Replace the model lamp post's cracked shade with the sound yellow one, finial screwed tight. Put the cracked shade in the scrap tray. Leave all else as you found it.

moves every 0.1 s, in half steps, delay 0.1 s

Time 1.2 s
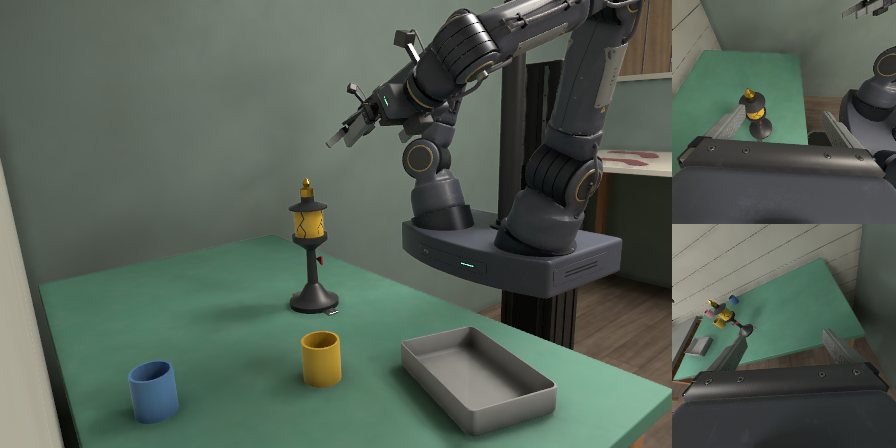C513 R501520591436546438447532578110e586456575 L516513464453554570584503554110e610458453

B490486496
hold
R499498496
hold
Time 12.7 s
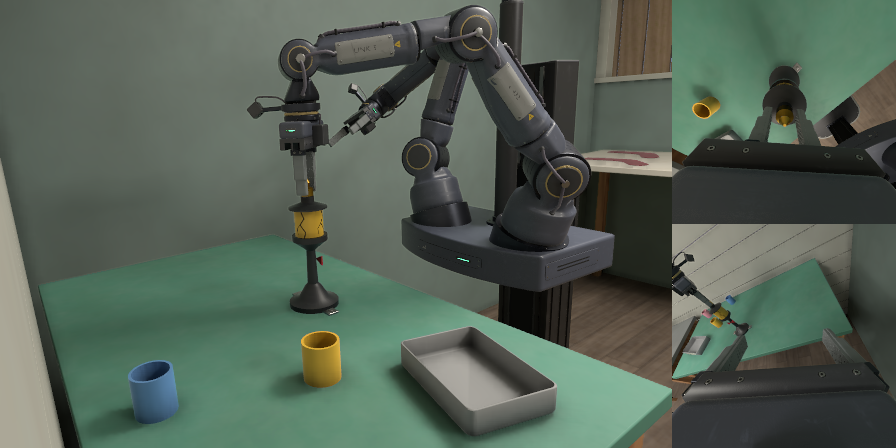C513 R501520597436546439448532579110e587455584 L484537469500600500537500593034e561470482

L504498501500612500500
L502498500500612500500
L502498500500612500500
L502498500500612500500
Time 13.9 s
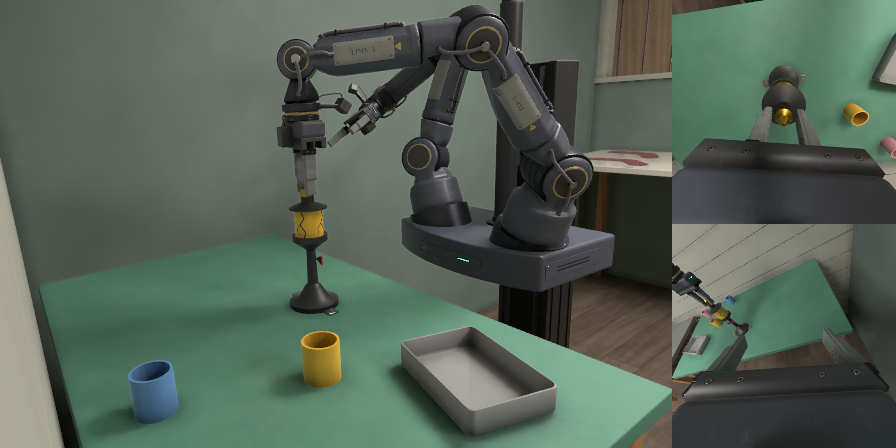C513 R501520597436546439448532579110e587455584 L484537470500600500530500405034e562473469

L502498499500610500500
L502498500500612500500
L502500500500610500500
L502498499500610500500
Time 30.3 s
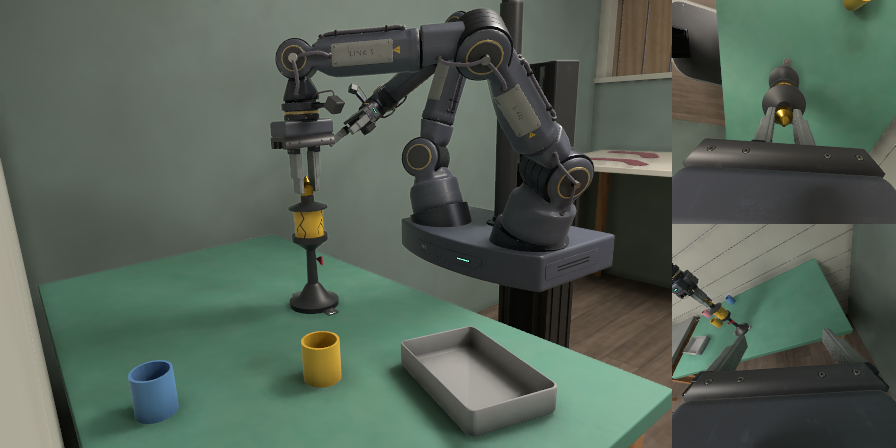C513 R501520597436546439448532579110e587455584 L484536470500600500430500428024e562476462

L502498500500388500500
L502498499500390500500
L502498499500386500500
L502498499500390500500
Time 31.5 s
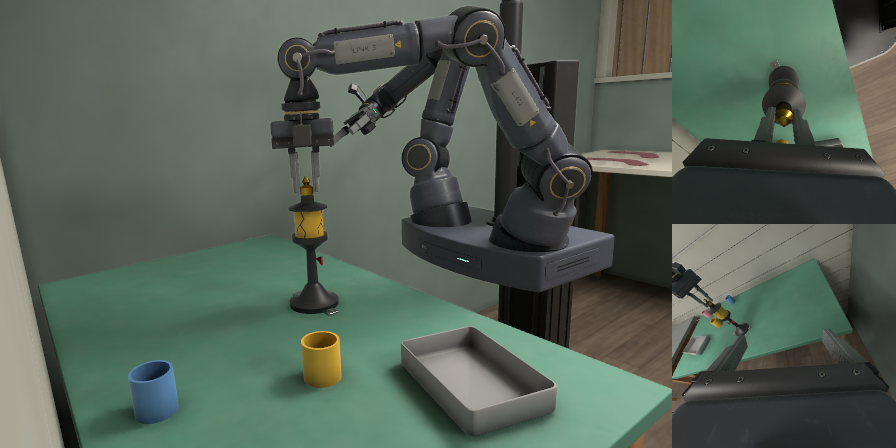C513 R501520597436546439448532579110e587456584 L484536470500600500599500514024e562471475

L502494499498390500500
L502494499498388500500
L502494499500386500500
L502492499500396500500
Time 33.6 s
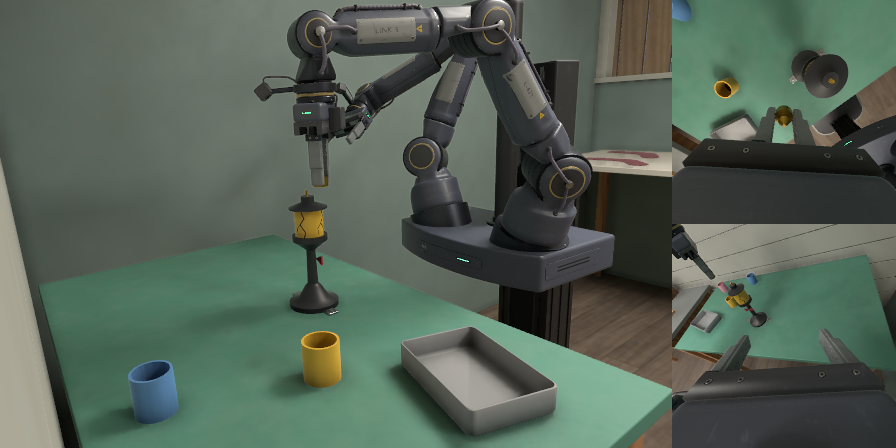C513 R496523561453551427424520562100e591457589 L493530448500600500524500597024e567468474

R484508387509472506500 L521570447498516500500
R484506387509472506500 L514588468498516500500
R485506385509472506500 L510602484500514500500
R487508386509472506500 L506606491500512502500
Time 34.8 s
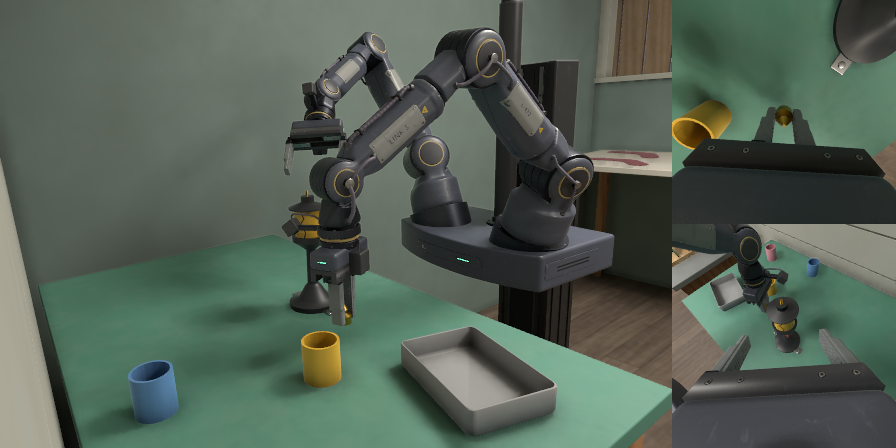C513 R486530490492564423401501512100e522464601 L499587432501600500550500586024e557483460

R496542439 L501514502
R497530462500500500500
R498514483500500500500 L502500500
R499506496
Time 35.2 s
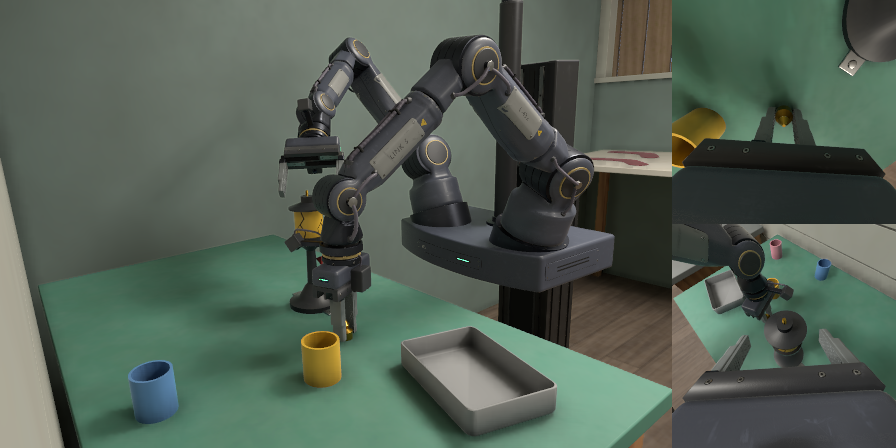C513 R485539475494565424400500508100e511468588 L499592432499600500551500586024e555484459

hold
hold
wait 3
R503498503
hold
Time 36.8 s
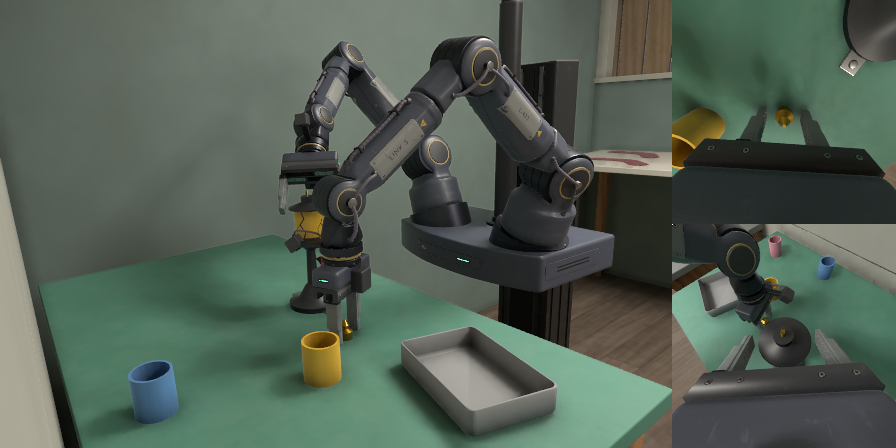C513 R484545467495565424400500507088e507471579 L499592432500600500551500586050e555485459

hold
hold
R501498502500500500478
hold
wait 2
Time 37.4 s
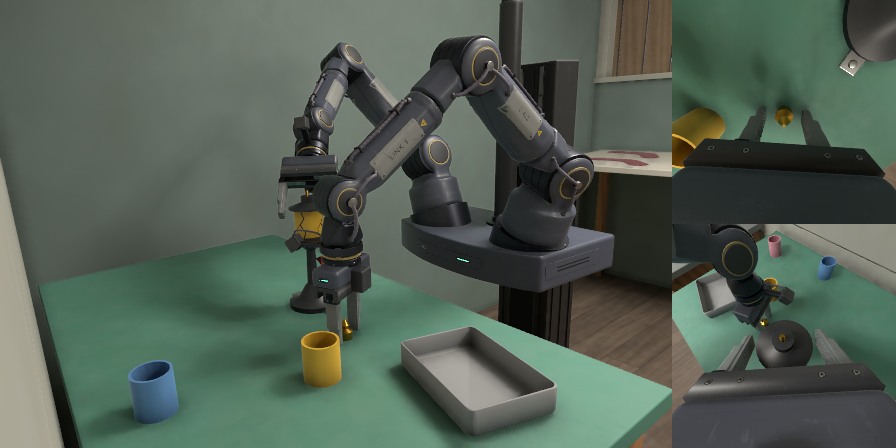C513 R484546466494565424400500508088e506472577 L499592432500600500551500586050e555485459

hold
hold
hold
hold
R502488500 L502486500
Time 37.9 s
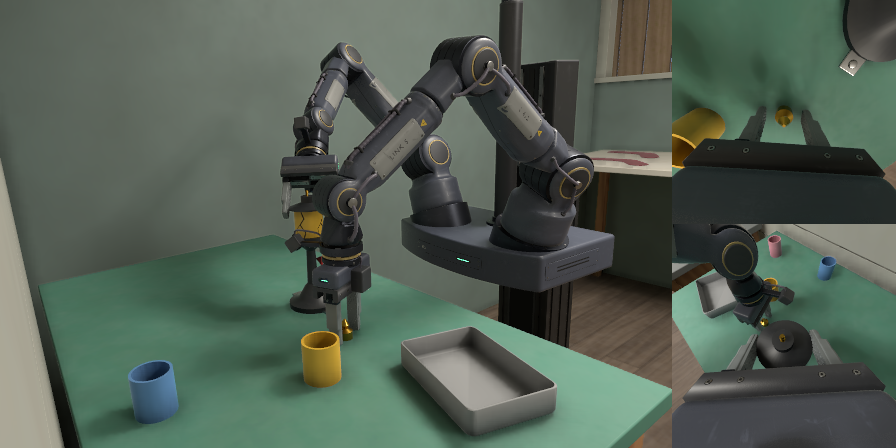C513 R484546466494565424400500508072e506472577 L499592432500600500551500586050e555485459

R502478500 L502468500
R502466500 L501438502501500502500
R502462500 L501416506503500505530
R501456502 L500404518509500514500
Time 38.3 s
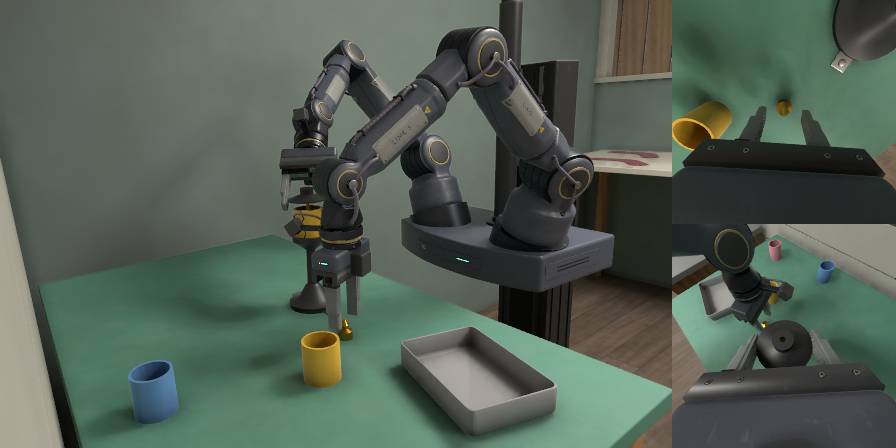C513 R484542466494565424400500508072e508470578 L499583432499600501551500586050e558481460

R499452506 L501400531515500524500
R494450517 L502404535518500529500
R484454531 L501412537519500531500
R468466554 L501412539521500534500
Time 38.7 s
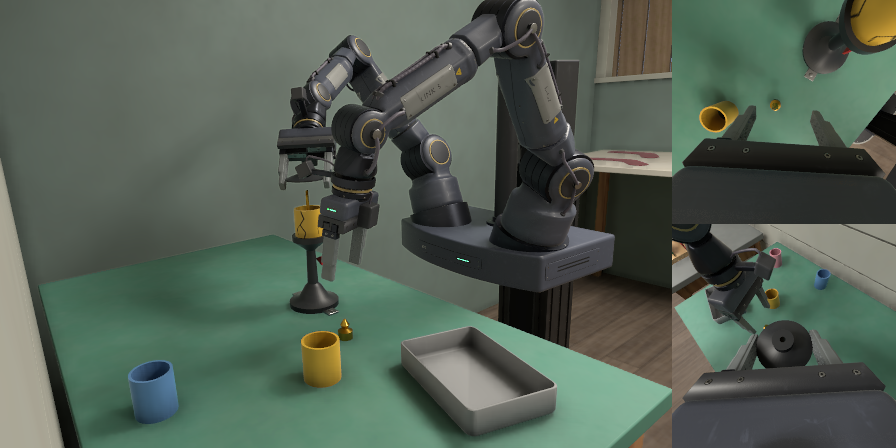C513 R483532468494565424400500508072e512467581 L499562439481598511551500586080e572470460

R457482574 L501412539521500534500
R453492585e499508564 L498420541519500531500
R447494590 L493428546519502533500
R447496590 L484448556521502534500
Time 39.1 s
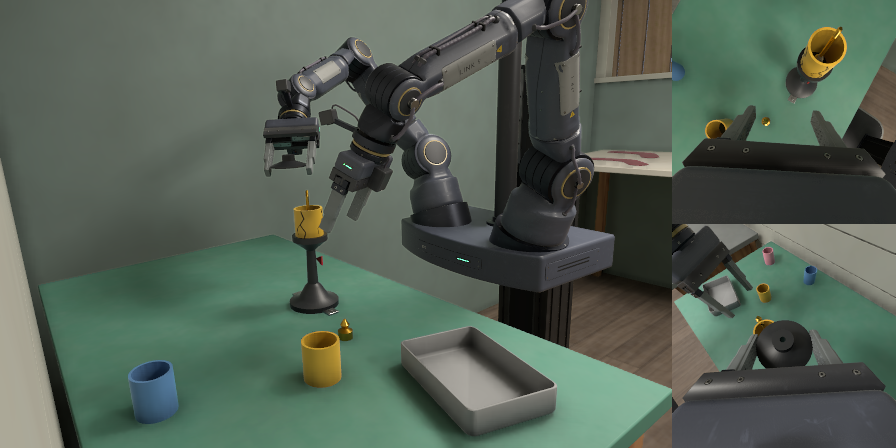C513 R473528484494565424400500508072e513467593 L498545447458587525551501586080e589463459

R450494589 L477470562521500532500
R450494587 L469500569518500527500
R447494590 L465520570515500524500
R454496581 L471526551510500517500
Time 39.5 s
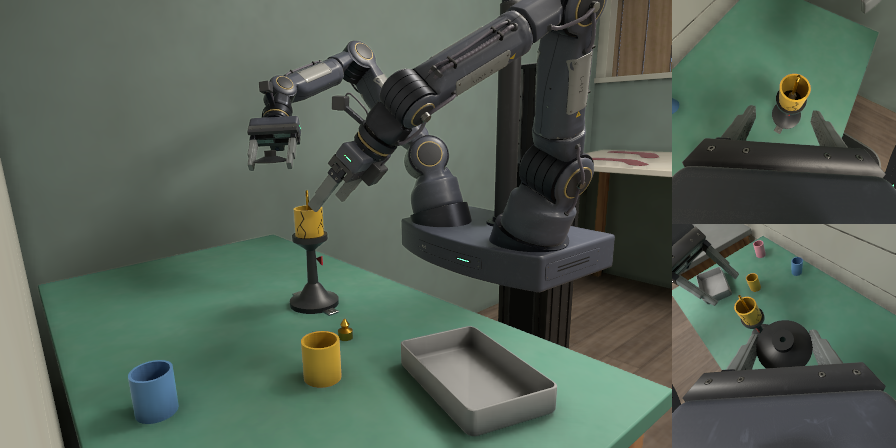C513 R462527504494565424400500508072e515468603 L492541461440572536552500586080e595462458

R460496571e502510527 L482518531505500512500
R474496549 L494508515
R484496533 L501502506
R492498515
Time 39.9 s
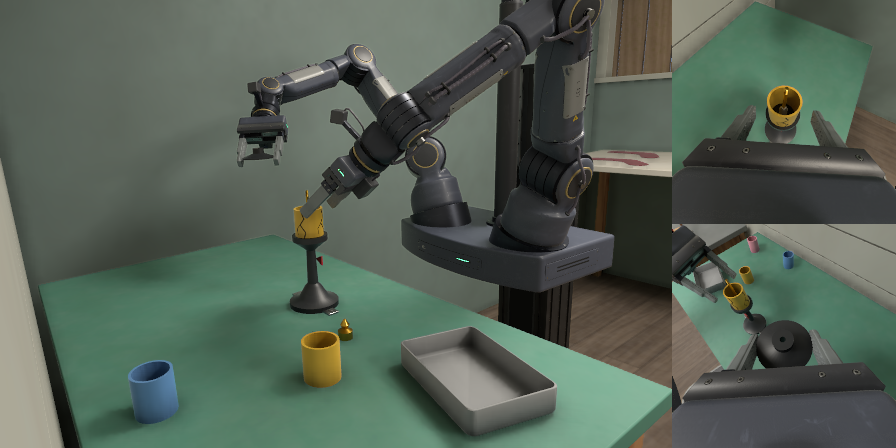C513 R454527517494565424400500508072e517469609 L489544467436566538552501586080e593464455

R499498504
hold
hold
hold
hold
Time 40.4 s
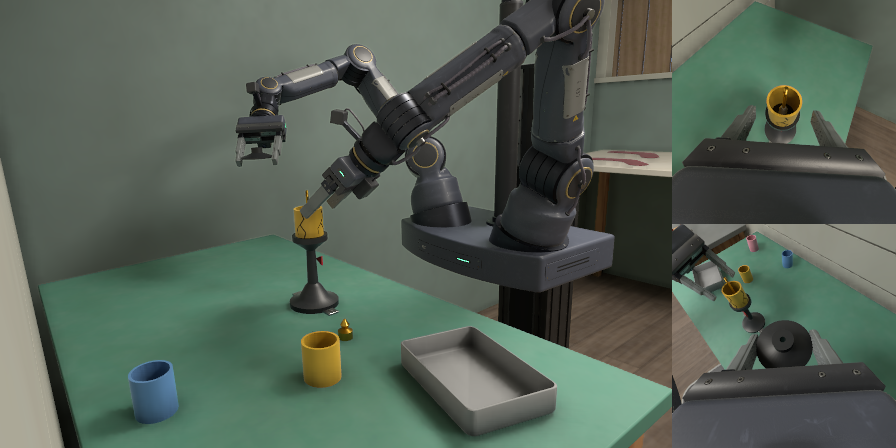C513 R453527518494565424400500508072e517470609 L489544467436566539552500586080e593464455

L493506504500500500490
L483516510
L475526519
L471530520
L473526516
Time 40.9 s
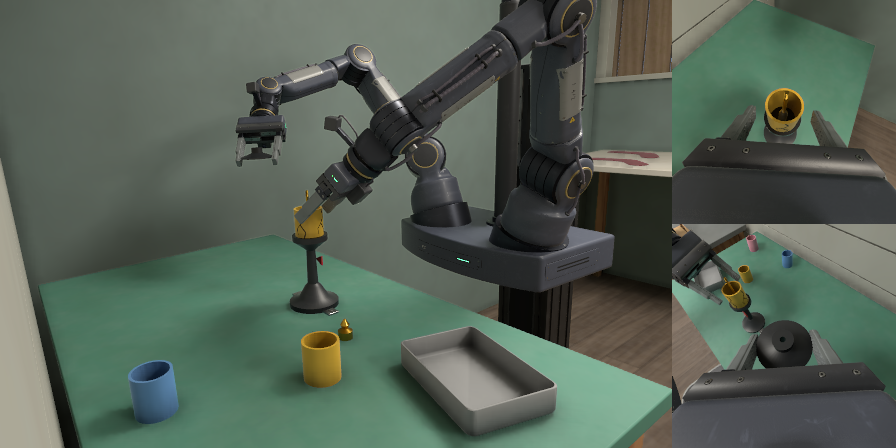C513 R453527518494565424400500508072e517470609 L485548469436566539552500586080e589466454

R502498500 L481520512
L492510508
hold
hold
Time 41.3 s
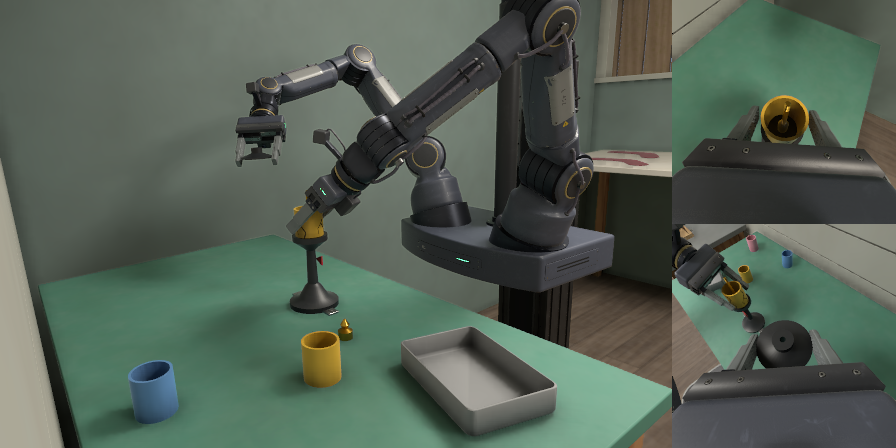C513 R453527518494565424400500508072e517470609 L481552472436566539552500586070e583469453

L502498499500500500482
hold
L502498500
hold
hold
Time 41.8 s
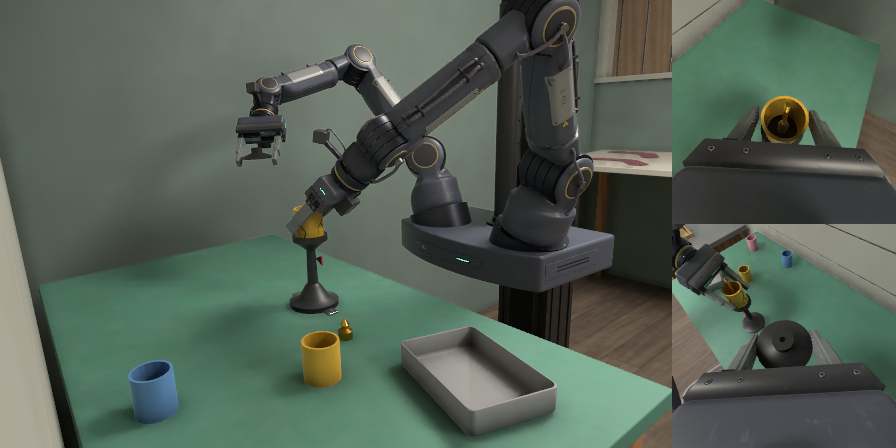C513 R453527518494565424400500508072e517470609 L481552472436566539552500586064e583469453

hold
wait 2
L502488500
L502472500
L502448500e519484513
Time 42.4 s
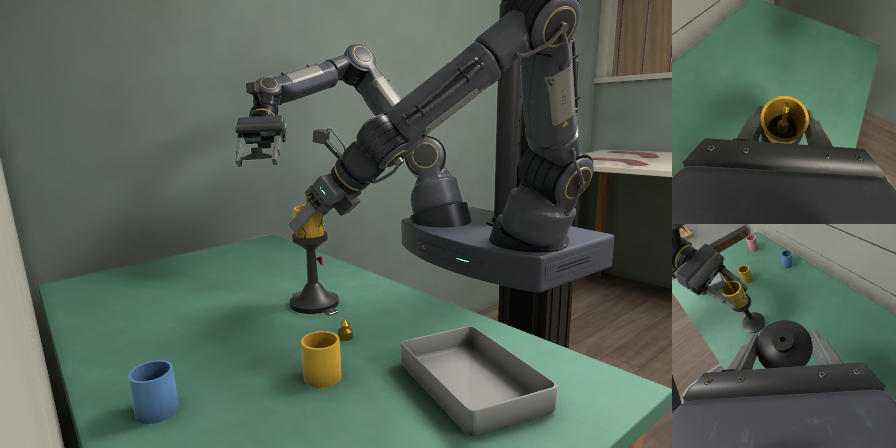C513 R453527518494565424400500508072e517470609 L481552472436566539552500586054e583468453

L502428499
L502410499
L504402499
L511418488500498500500
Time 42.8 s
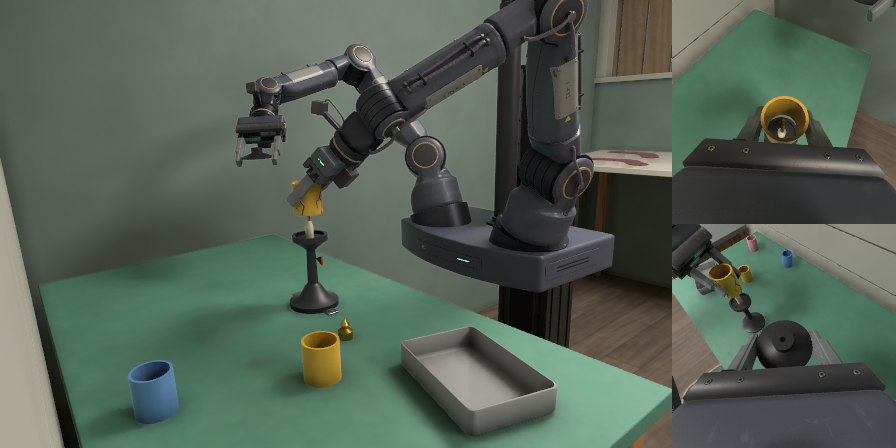C513 R453527518494565424400500508072e517469609 L481537472436566538552500586054e589464458

L521442472500494500500
L537468447500488500500
L552490428500484500500
L562510416502484500500
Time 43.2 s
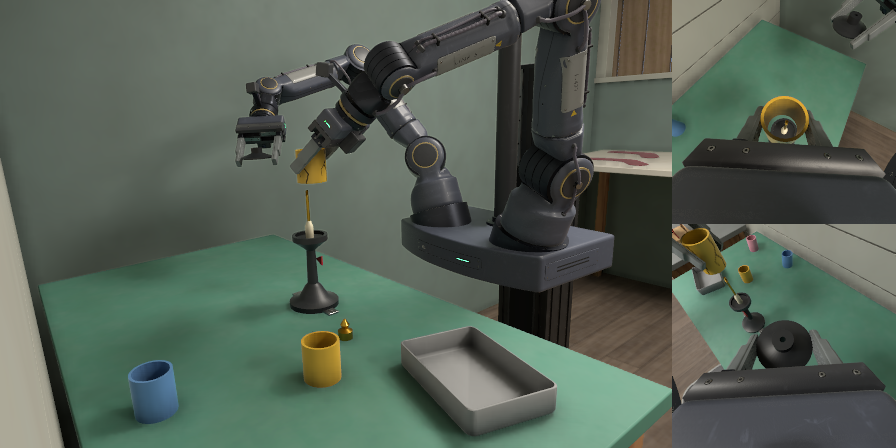C513 R453527518494565424400500508072e517470609 L485524466434566535548500588054e597460461

L564522413501482502500
L564534415500482500500
L561542418498482500500
L559548420498482500500
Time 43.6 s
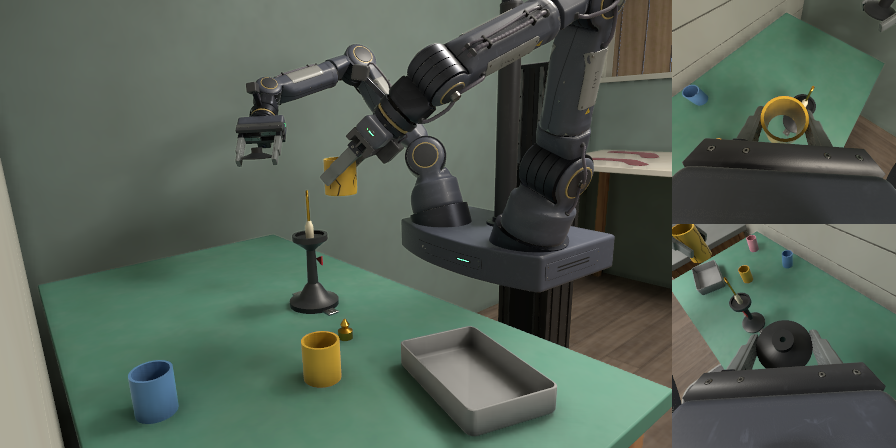C513 R453527518494565424400500508072e517470609 L498529447430566527535500593054e606459460

L556552421500482500500
L559556420500480500500
L559556420500480500500
L558554422500482500500
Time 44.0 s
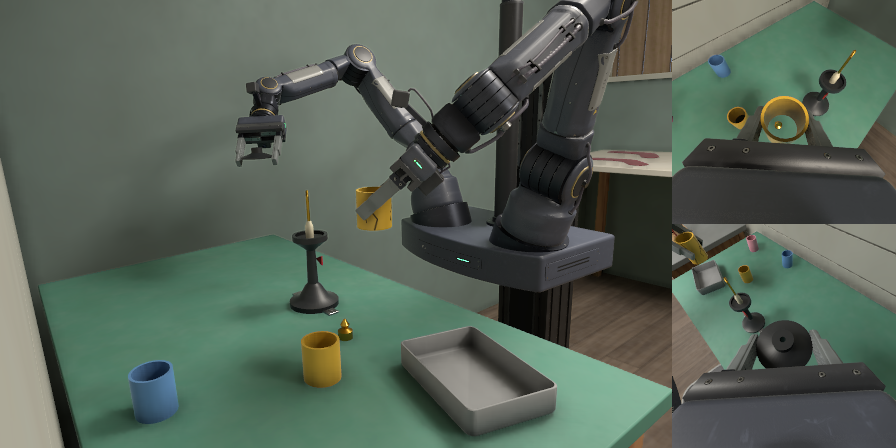C513 R453527518494565424400500508072e517470609 L510540430426566516522500598054e609460457

L558552422500482500500
L558554422500482498500
L558554423499482498500
L555560425498482500500
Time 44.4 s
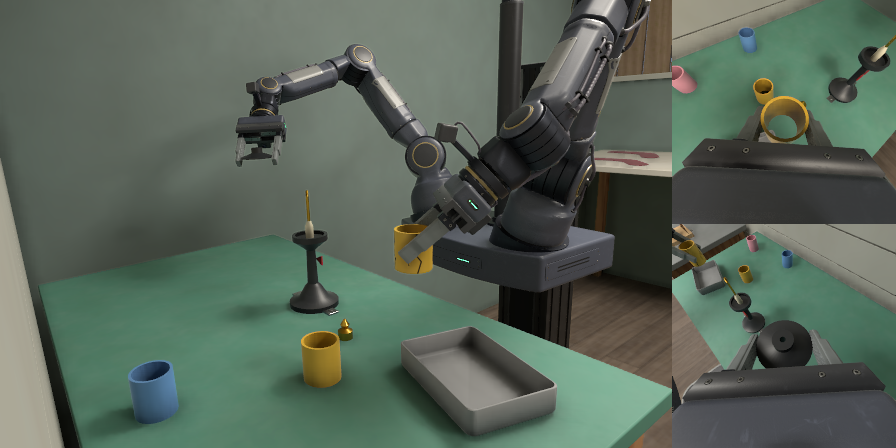C513 R453527518494565424400500508072e517470609 L522552412425566507509500600054e609463452

L552566428500480500500
L543572441500482500500
L536570455500484500500
L524554471500488500500
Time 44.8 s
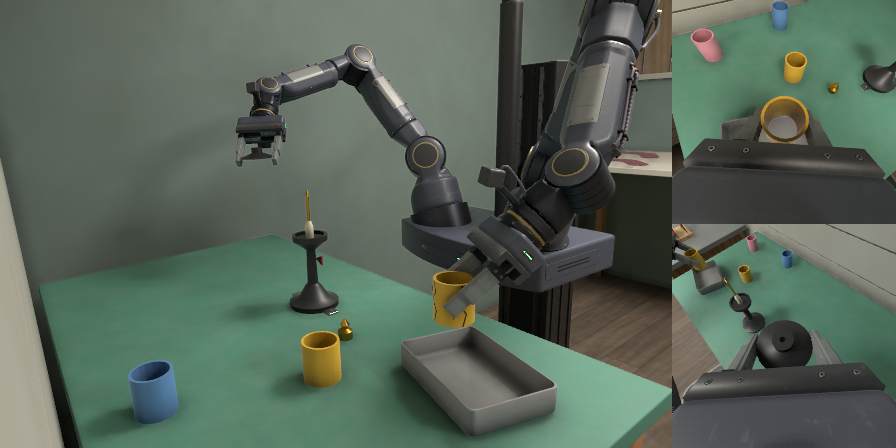C513 R453527518494565424400500508072e517470609 L533566397425566497495500600054e608470443

L512532486498492500500
L505514495
hold
hold
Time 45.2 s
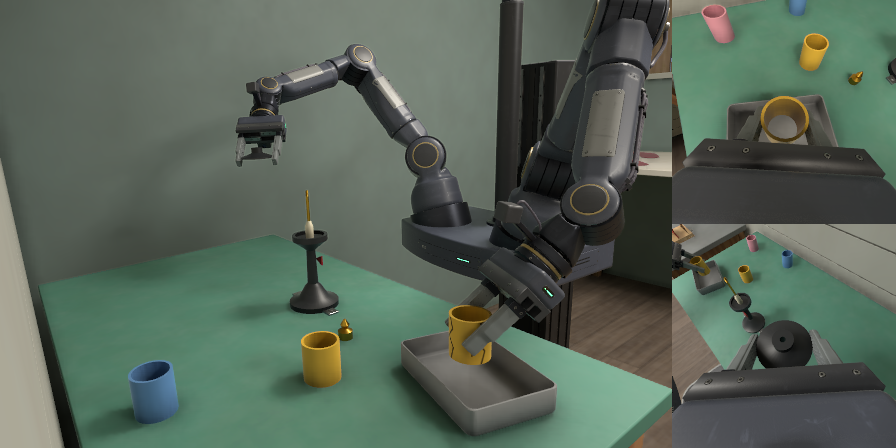C513 R453527518494565424400500508072e517470609 L536575393426566491489500599054e608474438

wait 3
L500500502
hold
hold
L501498502
hold
L501504502
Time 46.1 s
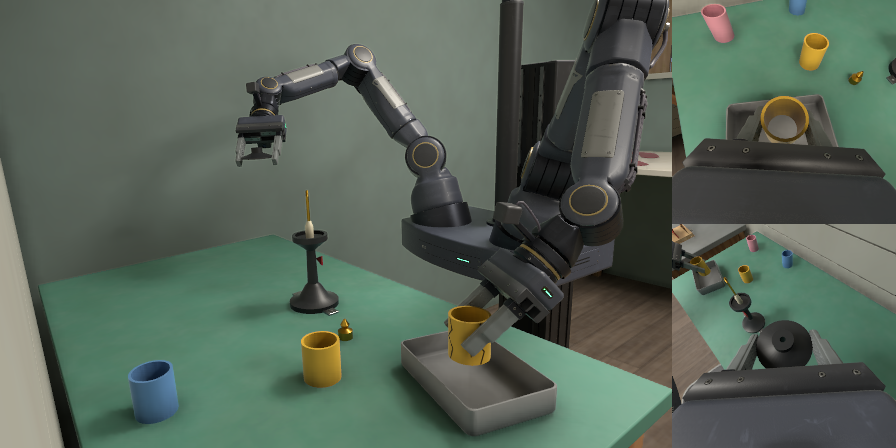C513 R453527518494565424400500508072e517470609 L536575393426566491489501599054e608474438

L504518501
L504534501
L504542501
L504540501
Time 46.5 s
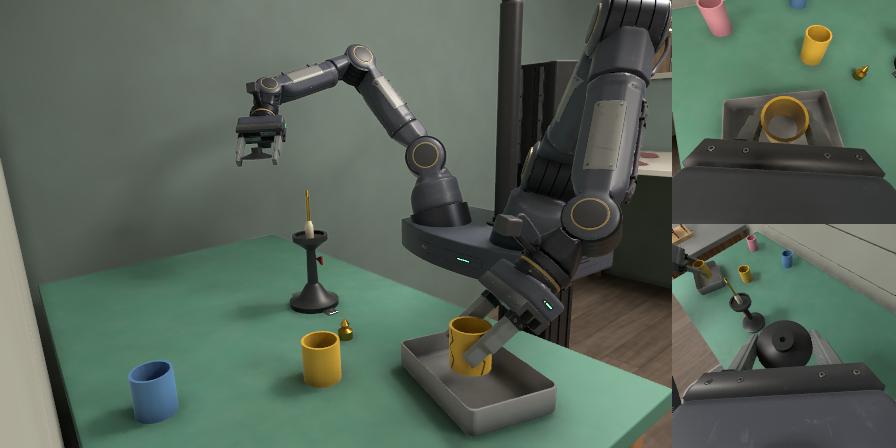C513 R453527518494565424400500508072e517470609 L536580393426566491489500599054e607476435

L504528501
L502514500
hold
hold
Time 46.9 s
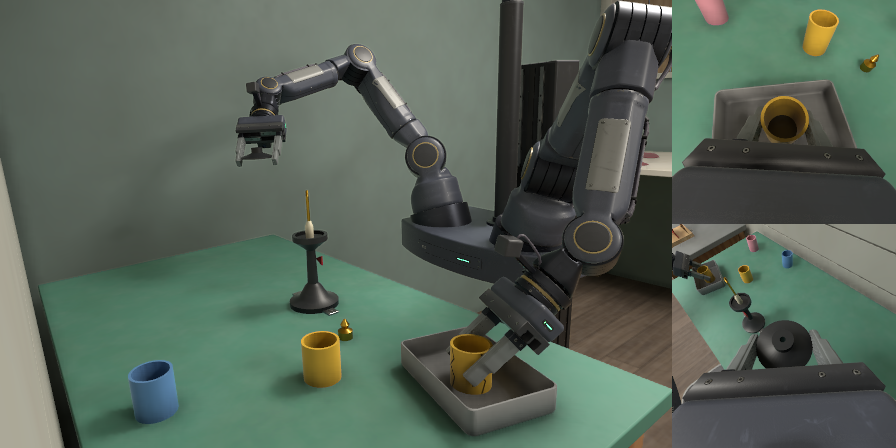C513 R453526518494565424400500508072e517470609 L536585393426566491489500599054e607480431

L501500502500500500517
hold
hold
hold
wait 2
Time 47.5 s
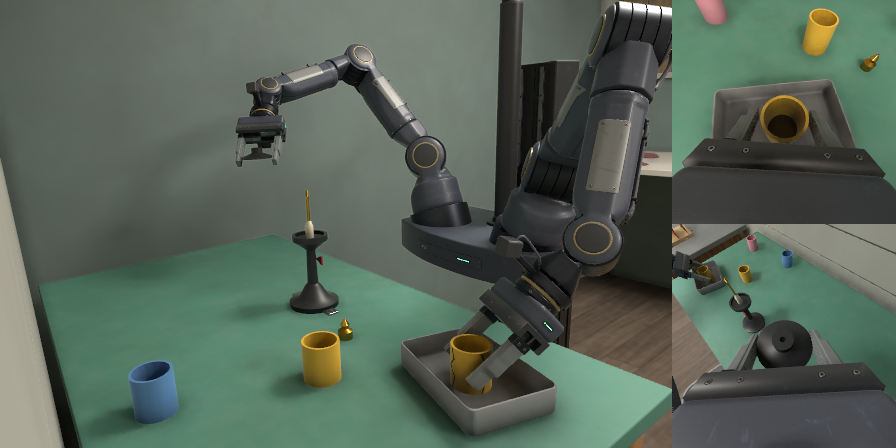C513 R453527518494565424400500508072e517470609 L537586393426566491489500599071e607481431

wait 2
L506486501
L514472503500502502500
L523452506500506502500
L532436506500506500500
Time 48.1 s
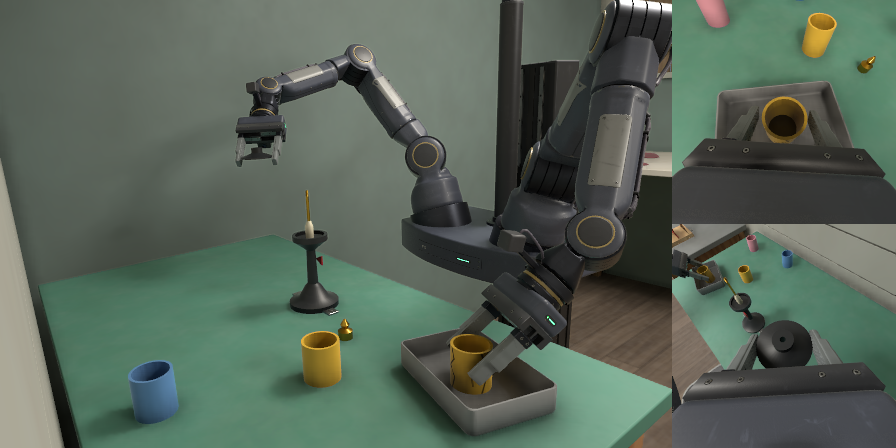C513 R453527518494565424400500508072e517470609 L538583394425566492489500599071e608479433

L523430508500508500500
L506440510500508500514
L477462511500508502500
L449484514501508502500
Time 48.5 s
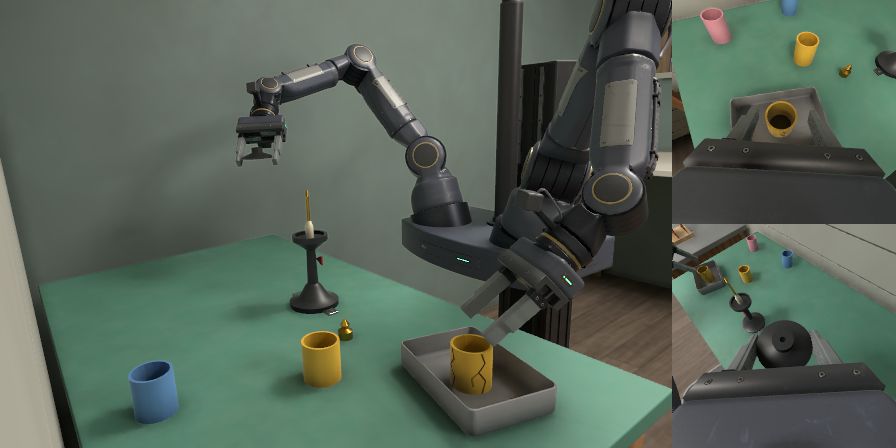C513 R453526518494565424400500508072e517470609 L542570395425566496495501600071e611471441

L422502518502510500500
L405512518500510500500
L396516520500510502500
L401516519500508502500
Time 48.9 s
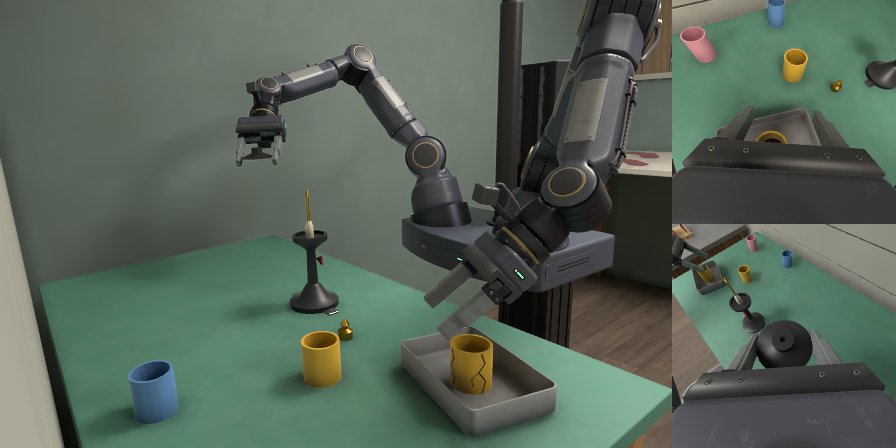C513 R453527518494565424400500508072e517470609 L526569398424565501502500600085e604473439

L405514518500508502500
L418512515500506502500
L441508513500504502500
L465504508
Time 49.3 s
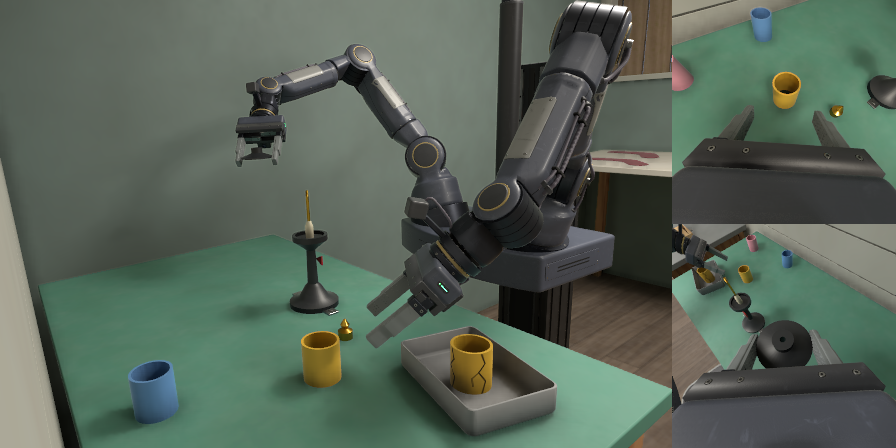C513 R453527518494565424400500508072e517469609 L506573402424565506508500600085e593480435

L485500503498502500500
hold
hold
hold
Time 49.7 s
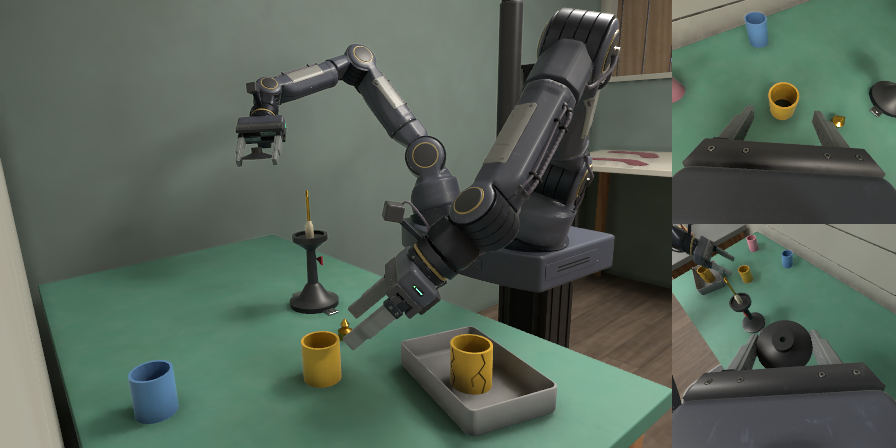C513 R453527518494565424400500508072e517469609 L501573403424565507509500600085e589481435

hold
hold
hold
L504498501
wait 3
L491508502500500500486
